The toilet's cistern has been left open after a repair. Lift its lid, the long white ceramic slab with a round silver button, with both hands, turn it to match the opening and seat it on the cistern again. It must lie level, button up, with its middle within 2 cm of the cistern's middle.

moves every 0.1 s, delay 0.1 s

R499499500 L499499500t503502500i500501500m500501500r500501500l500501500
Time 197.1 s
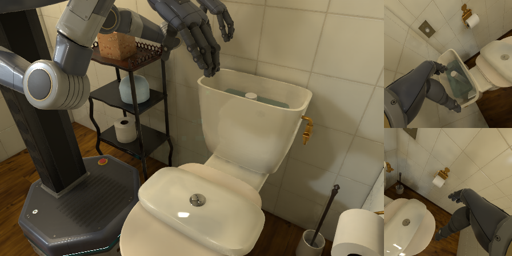C535 R500547376500600500584500445096t515488623i521606624m504606625r487607622l472604602e435556367 L518565480500600500416500555096t515512623i521394624m504394625r487393622l472396602e478579530

Lt515513495i501500500m500514501r500509502l500509505
Lt514519491i501503501m500515501r499515503l499512506
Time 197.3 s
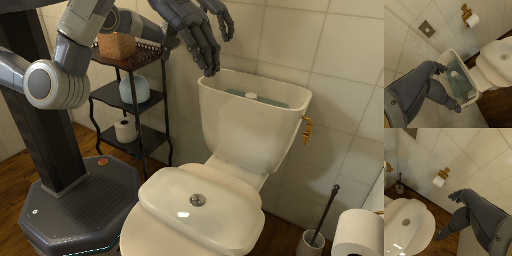C535 R500547376500600500584500445096t515488623i521606624m504606625r487607622l472604602e435556367 L518565480499600499416500555096t519515622i521395624m504397626r487395622l472398603e478579530

Lt514517490i500506501m500515500r500515502l500512505
Lt514510492i500505501m500512499r500511501l499505502
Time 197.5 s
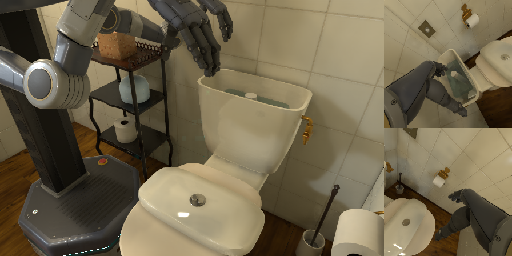C535 R500547376500600500584500445096t515488623i521606624m504606625r487607622l472604602e435556367 L518565480500600499416500554096t530528616i522398625m504408626r487407624l471407608e478579530

Lt514505494i500504500m500509499r500507500l500502500
Li500506501r500506499l501504501
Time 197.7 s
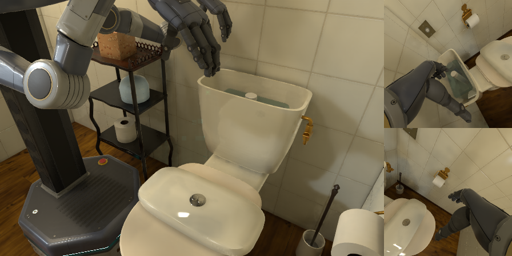C535 R500547376500600500584500445096t515488623i521606624m504606625r487607622l472604602e435556367 L518565480500600499416500554096t536532612i522401626m504414625r487411624l471409608e478579530

Lt509500498i500506501m500502500
Lt509500498i499507501r500504498l501505501
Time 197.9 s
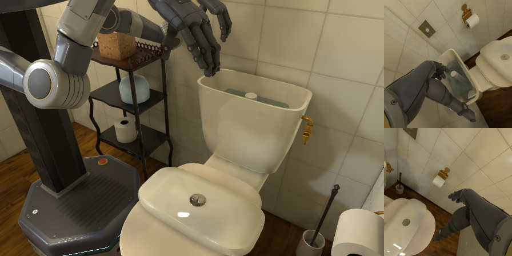C535 R500547376500600500584500445096t515488623i521606624m504606625r487607622l472604602e435556367 L518565480500600499416500554096t543533610i522404626m504417625r487414624l472411609e478579530

Lt510500497r500504498
Lt512500496i500503500
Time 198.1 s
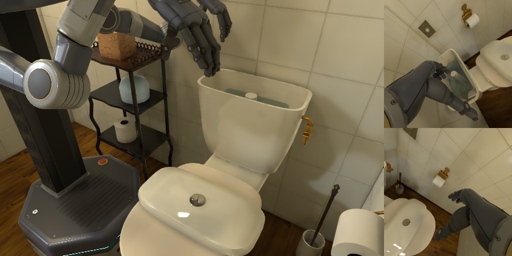C535 R500547376500600500584500445096t515488623i521606624m504606625r487607622l472604602e435556367 L518565480500600499416500554096t549531610i521408626m504417625r487417623l472414609e478579530

Lt514501493i500503499
Lt514500492
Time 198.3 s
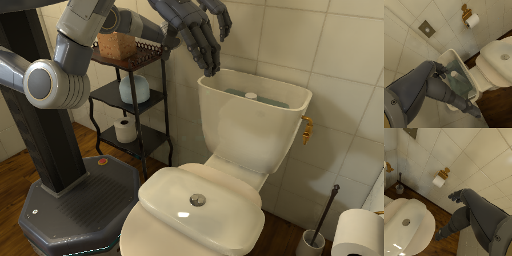C535 R500547376500600500584500445096t515488623i521606624m504606625r487607622l472604602e435556367 L518565480500600499416500554096t557529609i521410626m504417625r487419621l472415609e478579530

Lt513502491i500503499
Lt512500492i500503500
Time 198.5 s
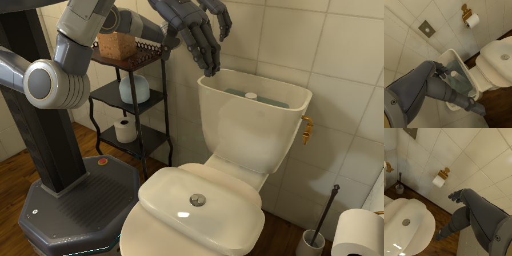C535 R500547376500600500584500445096t515488623i521606624m504606625r487607622l472604602e435556367 L518565480500600499416500554096t568530602i521412626m504417625r487419621l472415609e478579530

L498499499
L497498499t510498493
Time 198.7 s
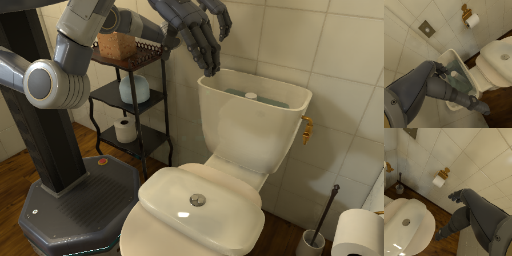C535 R500547376500600500584500445096t515488623i521606624m504606625r487607622l472604602e435556367 L518565480500600499416500554096t575529598i521414626m504417625r487419621l472415609e478579530

Lt510498493
Lt509498493
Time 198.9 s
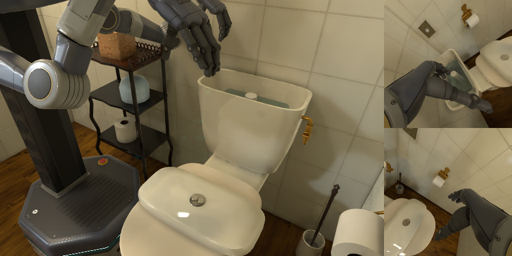C535 R500547376500600500584500445096t515488623i521606624m504606625r487607622l472604602e435556367 L518564480500600499416500555096t579528595i521414626m504417625r487419621l472415609e479579530

Lt508498495
Lt509497493
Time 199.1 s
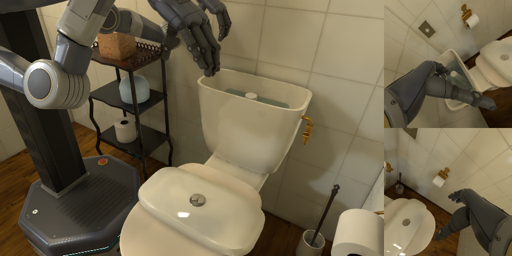C535 R500547376500600500584500445096t515488623i521606624m504606625r487607622l472604602e435556367 L518564480500600499416500555096t585527591i521414626m504417625r487419621l472415609e479579530

R498502501500500499500t500505501i500496501m500495500r500495500l500497502 L499500498t508499493
R496510507502498495500t500512501i500488501m500488500r500488500l500491505 L501505489500499499500t509501487e499499502
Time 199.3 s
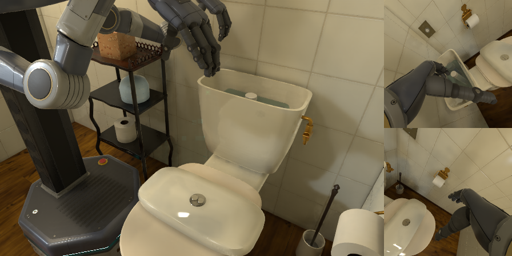C535 R500547377500600500584500445096t515489623i521605625m504605625r487606622l472604603e435556367 L518564480500600499416500554090t592520588i521414626m504417625r487419621l472415609e479579530

R493518513503496492500i500488501m500488500r500488500 L504510479500498498500t510500486e498497505
R491526518504495488500t500513500i500488500m500488500r500488500l501491504 L506515469500497498500t508501486e498493507
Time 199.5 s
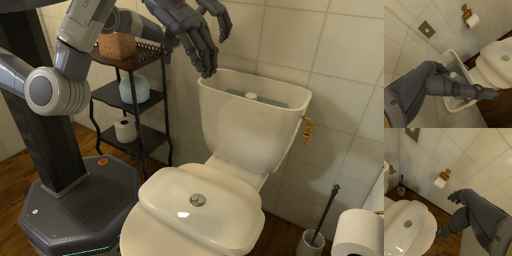C535 R499551380506600502585496448082t515498624i521595626m504596625r488596622l472597606e434563366 L519567475501600500415501553089t598520581i521414626m504417625r487419621l472415609e478578531

R489532522505495486500t500511500i500490500m500488500r500489500l501491503 L507518462499497497500t507499490e501490504
R487535524505494485500t500510501i500495500m500497500r500494500l501494502 L508520460499497497500t507497489e507497493
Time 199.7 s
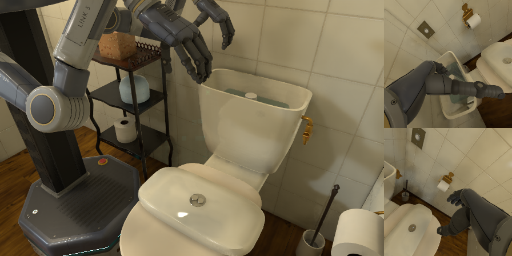C535 R497558385517598506586488451069t515505624i521589626m504590625r488590622l473592608e430575366 L521571467502600499414502551087t603518574i521414626m504417625r487419621l472415609e478576532

R487535523505494484500t500504500i500498500m500497500l500495501 L509521459499497497500e512505482
R486534521504495484500t500508500i500497500m500498500r500498500 L509522458498497497500t507497487e512508478
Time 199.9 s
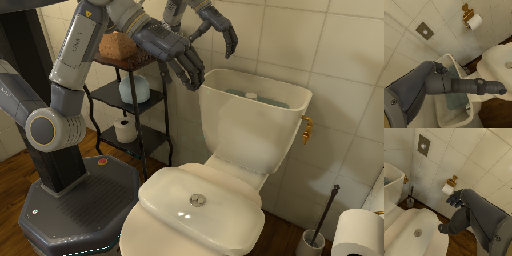C535 R496564389526596509587481454063t515509625i521587626m504588625r488587622l473589609e428581367 L523575461504600499413504550085t607516570i521414626m504417625r487419621l472415609e480576531

R484533521503496484500t501518498i500491500m500494500 L509522457498497497500t506496489e512508476
R483532520503496484500t500502500i500498500m500499500 L510522457499497496500t505496490e513507474
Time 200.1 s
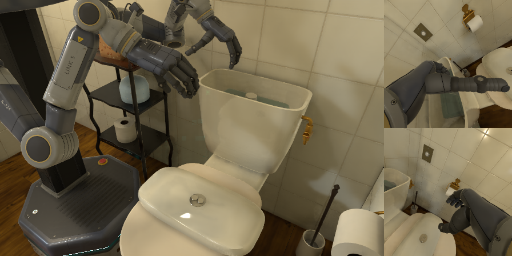C535 R493573395540591514585469457054t515515624i521583626m504585625r488586622l473587609e416599369 L526581449506600498412506547082t612513561i521414626m504417625r487419621l472415609e484578523

R482532519503496484500t500494500m500499500 L510522457499497496500t505495487e512508473
R481531517502496484500 L510522457498497496500t505495488e509513469
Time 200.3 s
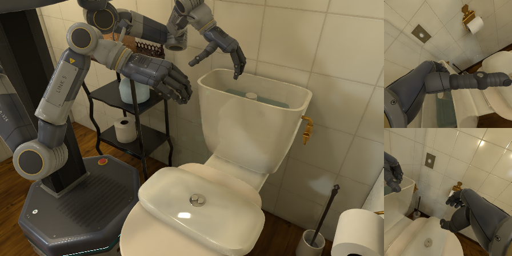C535 R490579398548586516582462458050t515518624i521582626m504585625r488585622l473587609e410605370 L528585442508600498411508545080t614511557i521414626m504417625r487419621l472415609e485578520

R480529516501496485500 L510522457498497496500e508512467
R480527513500497486500 L510522459499498497500t503497492e507509470
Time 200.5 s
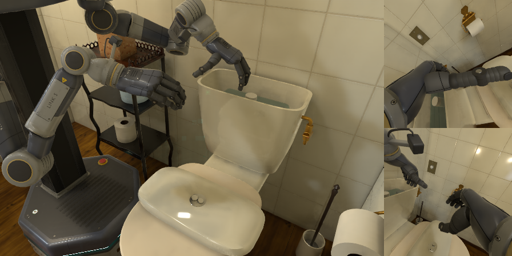C535 R486585402558580518578452460058t515511624i521584626m504585625r488585622l472587609e396615375 L530590432511599497410511543076t618507548i521414626m504417625r487419621l473414609e488581514

R480525512500497486500 L510520462499498497500t503495487
R480523512500497486500 L509520463498498497500t503495485
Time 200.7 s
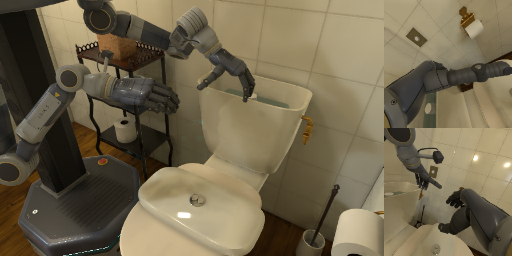C535 R481592405567571520572442462059t515510624i521584626m504584625r488585622l472587609e372624389 L533596421513599496410513541072t620503543i521414626m504417625r487419621l473415609e490583504

R480521511499497486500 L509520463498498497500
R479521509498498486500 L510521462498498497500
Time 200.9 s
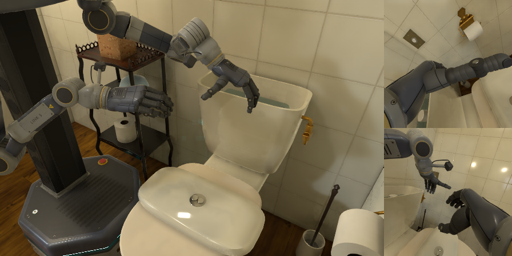C535 R478595407572566521568437464059t515510624i521584626m504584625r488585622l472587609e364625396 L535599415514599495410515540069t622500535i521414626m504417625r487419621l472415609e490584501

R478522507498498486500 L511521461498499496500t500500498
R476521506497498487500 L511521462499499496500e502500471
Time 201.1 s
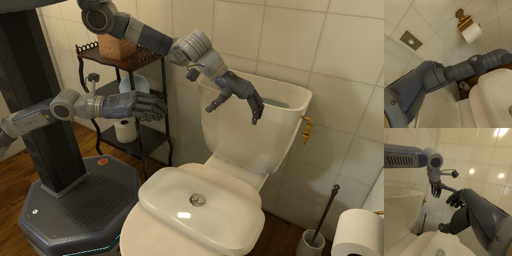C535 R473601410580556521560427467059t515510624i521584626m504584625r488585622l472587609e344620412 L538605404517598494410518539068t622499532i521414626m504417625r487419621l472415609e491585491

R476518503497499488500 L510520464499499497500e501498472
R477516501496499488500 L510519465498499497500e499500471
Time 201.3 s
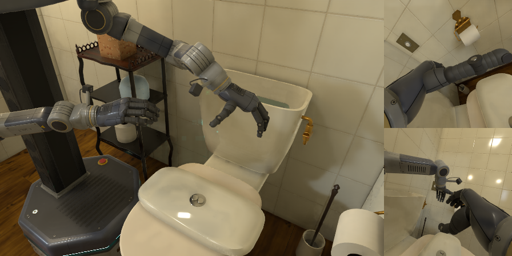C535 R469604411583551521555423469059t515510624i521584626m504584625r488585622l472587609e339619411 L540609398519598494410520538068t622499531i521414626m504417625r487419621l472415609e491585488

R476516500495498488500 L511520463497498497500e498500469
R474517500494497487500 L512522460497498496500e496498464
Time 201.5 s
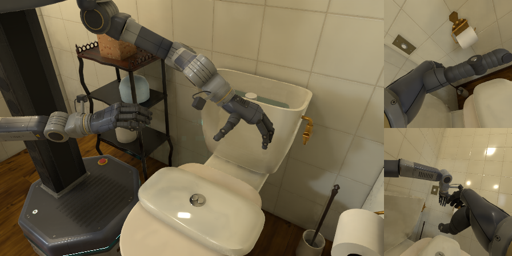C535 R464607410588544520548417472059t515510624i521584626m504584625r488585622l472587609e332616405 L542613390521598493410522537068t622499531i521414626m504417625r487419621l472415609e491584481

R471515499493497486500 L513523459498499496500
R470514499493497487500e484488478 L512523459498500496500
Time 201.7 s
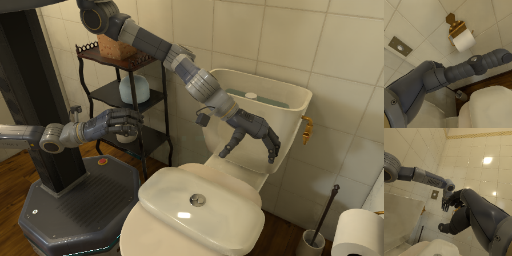C535 R458611410591536519540411477059t515510624i521584626m504584625r488585622l472587609e326613398 L545618381523597492410525536068t622499531i521414626m504417625r487419621l472415609e490584474

R473512499494497489500 L511519465497499497500
R479508499495497492500 L509515474497499498500
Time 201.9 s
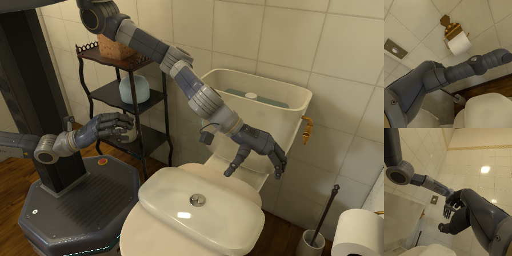C535 R452614409594529520532407483059t515510624i521584626m504584625r488585622l472587609e322610393 L547623372525596491411527536068t622499531i521414626m504417625r487419621l472415609e488583464

R488504500497498496500 L505508486
L502502496499500499500
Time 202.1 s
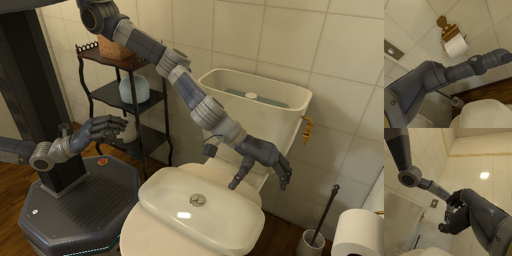C535 R448615409595524520527405487059t515510624i521584626m504584625r488585622l472587609e320608391 L549626367526596489411528535068t622499531i521414626m504417625r487419621l472415609e486582458

hold
R500499501500500500500
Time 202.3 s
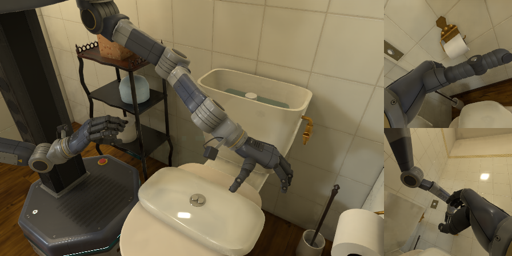C535 R447615409595524520527405487059t515510624i521584626m504584625r488585622l472587609e320608390 L550626366527596489411529535068t622499531i521414626m504417625r487419621l472415609e486581456

hold
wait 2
L500499502
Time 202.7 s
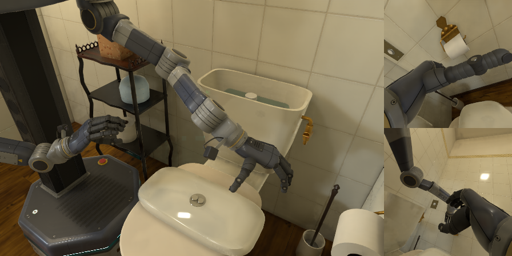C535 R447615409595524520527405487059t515510624i521584626m504584625r488585622l472587609e320608390 L550627366527596489411529534068t622499531i521414626m504417625r487419621l472415609e486582456

hold
L500500501
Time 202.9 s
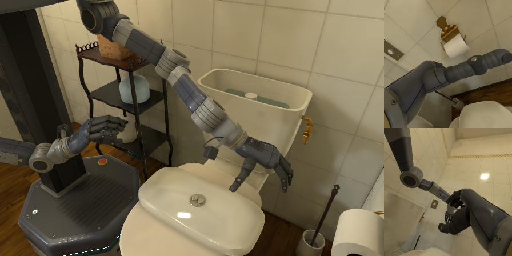C535 R447615409595524520527405487059t515510624i521584626m504584625r488585622l472587609e320608390 L550627366527596489411529534068t622499531i521414626m504417625r487419621l472415609e486582456

hold
hold
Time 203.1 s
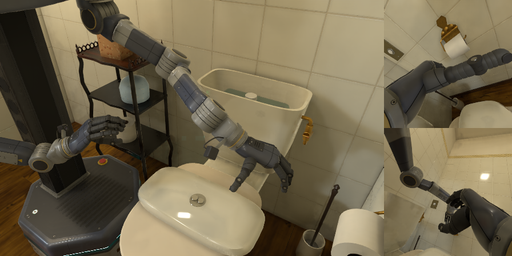C535 R447615409595524520527405487059t515510624i521584626m504584625r488585622l472587609e320608390 L550627366527596489411529534068t622499531i521414626m504417625r487419621l472415609e486582456

Le503494500
Le506488500
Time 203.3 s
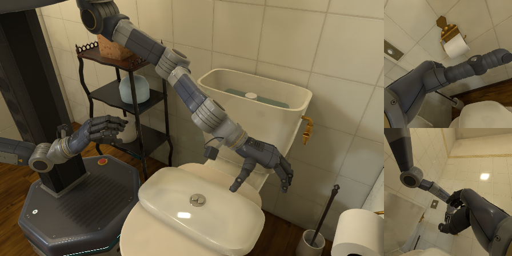C535 R447615409595524520527405487059t515510624i521584626m504584625r488585622l472587609e320608390 L550627366527596489411529534068t622499531i521414626m504417625r487419621l472415609e486582456

Le508483500
Le508481500
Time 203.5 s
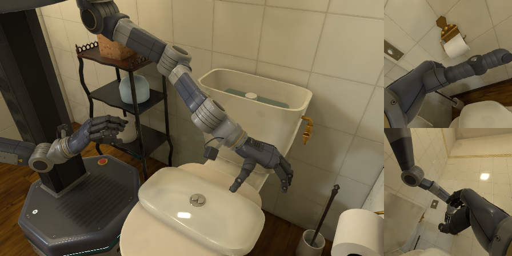C535 R447615409595524520527405487059t515510624i521584626m504584625r488585622l472587609e320608390 L550627366527596489411529534068t622499531i521414626m504417625r487419621l472415609e487579457

Le507480499
Le506479497
